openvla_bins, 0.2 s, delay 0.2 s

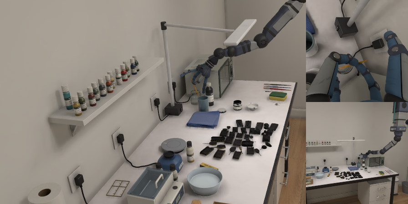R 253 -118 2313, -63 73 25, -8 -39 92, 0, tips 0 -7 132, 90 0 145, 0 8 132, -97 0 143. Base. Camera 1731, -13 -91 -40

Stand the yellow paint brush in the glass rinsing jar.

128 128 128 128 128 128 0 128 128 128 128 128 128 127 127 128 128 128 128 128 128 128
